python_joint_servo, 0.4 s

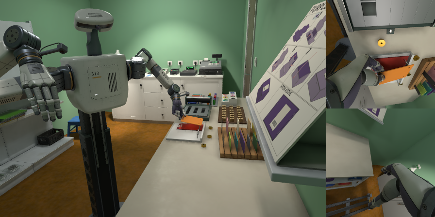R joints 73 73 -37 124 -101 98 -136, 456 -326 383, 0 0 -100, 100 0 0, 96, tips 15 -12 123, 21 106 124, 4 106 125, -13 107 122, -28 104 102. L joints 77 141 -130 112 149 -35 78, 159 514 79, 92 -35 -19, 22 2 98, 0, tips 15 -41 125, 24 -54 125, 6 -54 125, -10 -42 56, -22 -42 51. Torso joints 777. Base. Camera 1125 -457 559, -74 60 -29, 64 76 -5
right.servo_j([1.278, 1.273, -0.653, 2.168, -1.769, 1.705, -2.378])
right.gripper.move(0.096)
right.move_thumb(0.015, -0.012, 0.123)
right.move_index(0.021, 0.106, 0.124)
right.move_middle(0.004, 0.106, 0.125)
right.move_ring(-0.013, 0.107, 0.122)
right.move_little(-0.028, 0.104, 0.102)
left.servo_j([1.349, 2.454, -2.264, 1.950, 2.609, -0.618, 1.354])
left.gripper.move(0.000)
left.move_thumb(0.015, -0.041, 0.125)
left.move_index(0.024, -0.054, 0.125)
left.move_middle(0.006, -0.054, 0.125)
left.move_ring(-0.010, -0.042, 0.056)
left.move_little(-0.022, -0.042, 0.051)
torso.move(0.777)
base.move(0.000, 0.000, 0.000)

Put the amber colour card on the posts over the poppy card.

left.servo_j([1.429, 2.466, -2.317, 1.905, 2.628, -0.648, 1.318])
left.move_thumb(0.017, -0.062, 0.116)
left.move_index(0.022, -0.043, 0.121)
left.move_middle(0.005, -0.046, 0.121)
left.move_little(-0.021, -0.042, 0.051)
